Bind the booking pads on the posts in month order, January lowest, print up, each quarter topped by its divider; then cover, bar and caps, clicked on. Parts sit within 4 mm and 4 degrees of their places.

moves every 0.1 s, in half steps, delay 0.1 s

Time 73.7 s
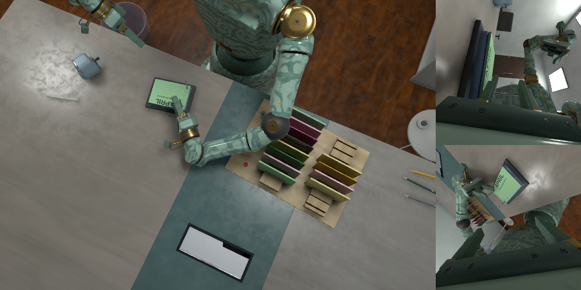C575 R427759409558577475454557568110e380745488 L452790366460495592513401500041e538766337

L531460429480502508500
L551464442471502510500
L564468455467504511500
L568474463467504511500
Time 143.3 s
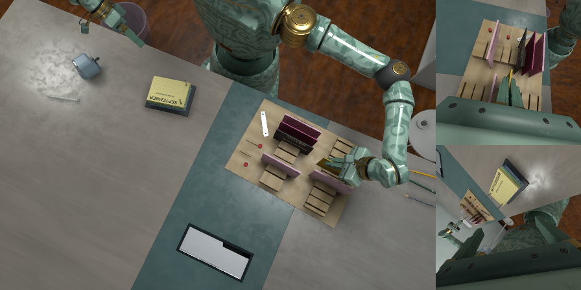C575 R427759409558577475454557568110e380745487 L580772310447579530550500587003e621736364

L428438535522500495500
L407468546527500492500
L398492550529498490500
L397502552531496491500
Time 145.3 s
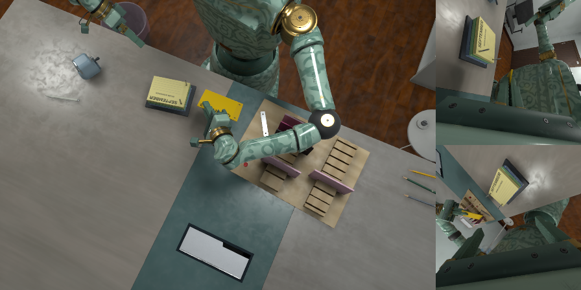C575 R427759409558577475454557568110e380745487 L477770360463529588527412540003e564748330

L396512548529496490500
L399512546529494490500e409536511
L406512544527494492500e412532516
L412514541525496491500
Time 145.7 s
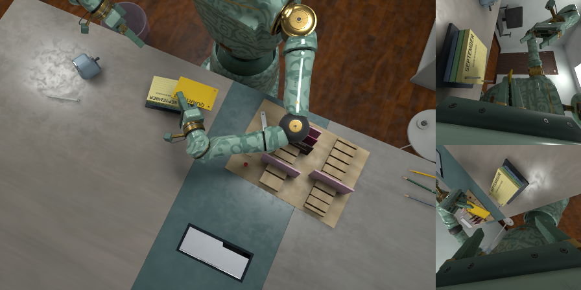C575 R427759409558577475454557568110e380745488 L455771370463512592520404520003e544755332

L417520538523496491500
L427522532520496492500
L443526526515496495500
L456528521513496497500
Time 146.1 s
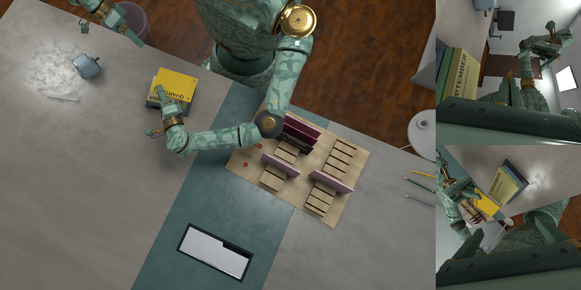C575 R427759409558577475454557568110e380745488 L439775377462499593515401505003e529763338

L472524514
L486520507502498499500
L495512503
L500506500
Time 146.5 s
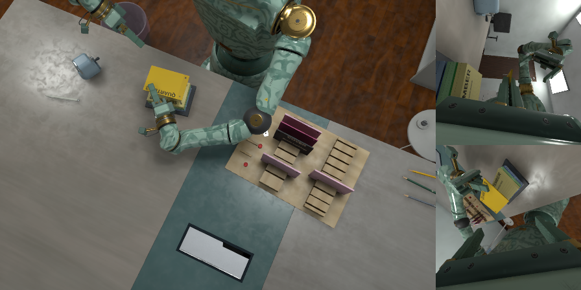C575 R427759409558577475454557568110e380745488 L434780379461495592513401501003e524766341

hold
hold
hold
L500504500502500500500
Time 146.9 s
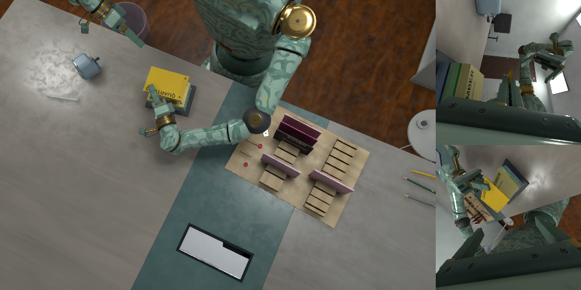C575 R427759409558577475454557568110e380745488 L434781379461495592513401501003e524766341

L498510500
L500516502
L500516502
L500516500
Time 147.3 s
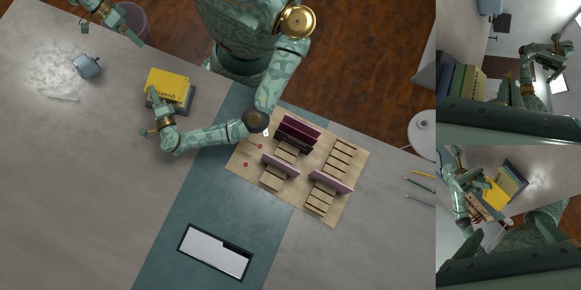C575 R427759409558577475454557568110e380745488 L433784379461494592513401500003e523768343

L502512500
L502506500
L500502500
hold
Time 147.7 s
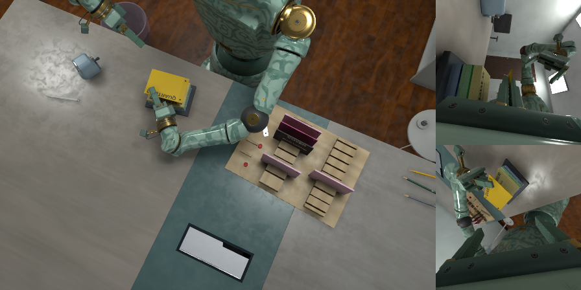C575 R427759409558577475454557568110e380745488 L433786379461494592513401500003e523769343

hold
hold
L502512500
L502526500
L501528502
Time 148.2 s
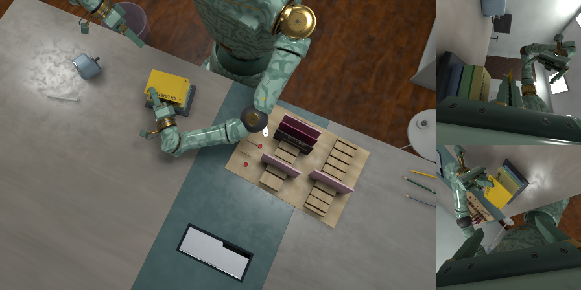C575 R427759409558577475454557568110e380745488 L433788379461495592513401500003e522770344

L500522502500502500510
L500512502500502500508
L501504502
hold
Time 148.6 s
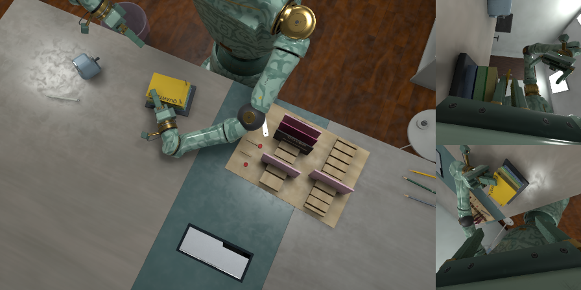C575 R427759409558577475454557568110e380745488 L433792379462494592513401499011e521771346

hold
hold
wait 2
L498504467497490497500
L500506432493480496500
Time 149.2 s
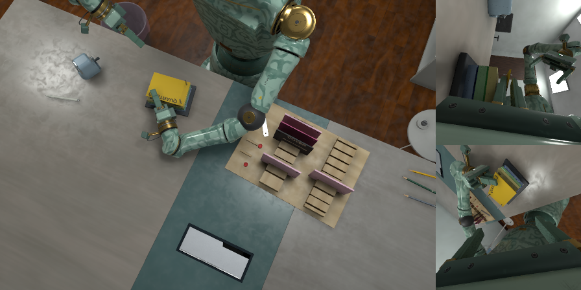C575 R427759409558577475454557568110e380745488 L433792377459495591512401501010e521771345

L518502414488480499500
L541492415482484500500
L569480432475494502500e579458451
L591472452472504504500e590448451
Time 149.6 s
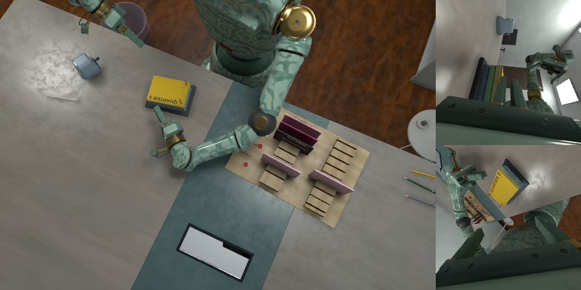C575 R427759409558577475454557568110e380745488 L444790358449509586512402518011e534765337

L600468460470510503500
L601468462469510503508
L601468462470512503500
L604468461470512503500
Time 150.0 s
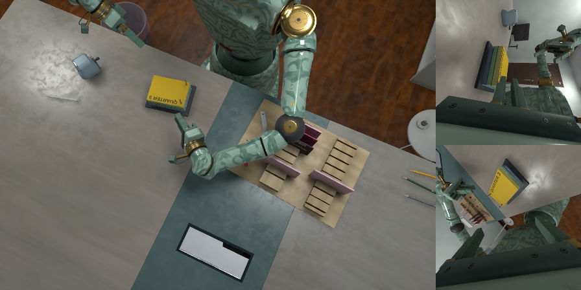C575 R427759409558577475454557568110e380745488 L465784350455528585516409538019e554754331

L601472462470512503500
L604472461470512503500
L606476461470510505500
L606478459470510507500e579456512
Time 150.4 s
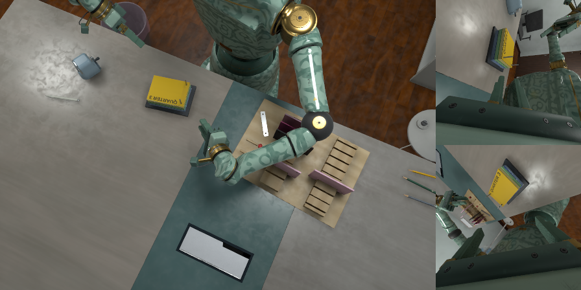C575 R427759409558577475454557568110e380745488 L485779342458543580521419554019e572745331

L606482459470510507500
L604484459471510508500
L604488459471510508500
L607490457471508508500
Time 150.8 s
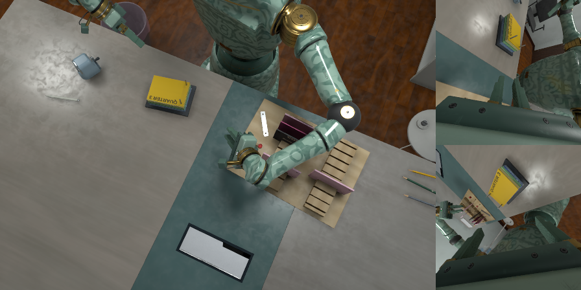C575 R427759409558577475454557568110e380745488 L507776333459557571530434569019e588738336

L605492457471508510500
L605496457471508510500
L605498457473508510500
L605498455473506512500
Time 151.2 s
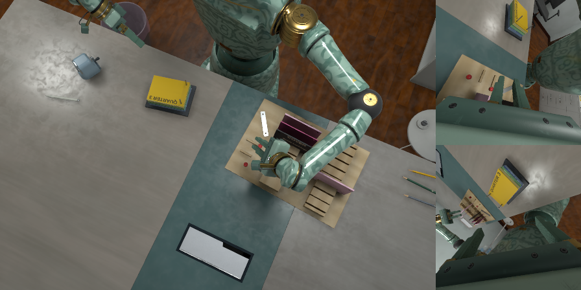C575 R427759409558577475454557568110e380745488 L532775322457569558539456581019e602736344

L605498455473506512500
L605498457473508512500
L603498456471508512500
L603498456473506512500
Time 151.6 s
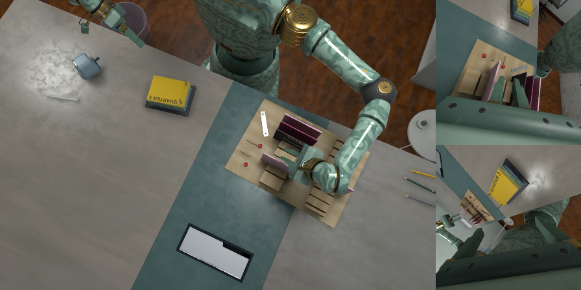C575 R427759409558577475454557568110e380745488 L552775314452575546545475586019e611736352

L603502456473506510500
L603508456473506510500
L585520462477506509500
L564532472482504506500
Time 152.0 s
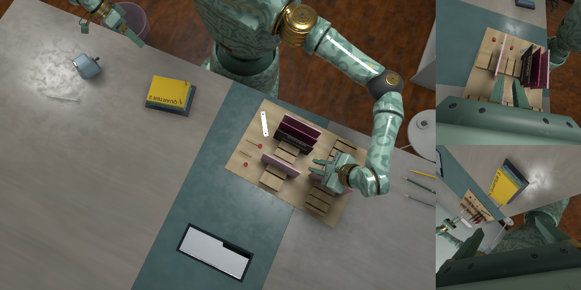C575 R427759409558577475454557568110e380745488 L574778304447578533549497587019e616737357

L536532486489502504500
L514524495
L502512500
hold
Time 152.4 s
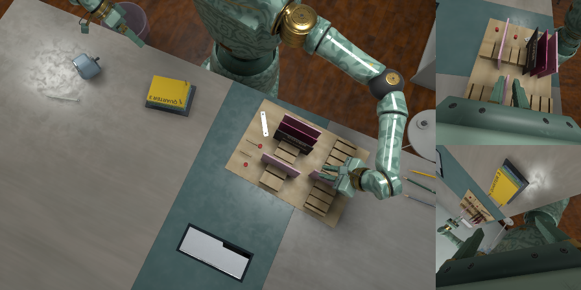C575 R427759409558577475454557568110e380745488 L577782303446579531550501587019e616737357

hold
hold
L500524500
L500546498500502498500
L500548498
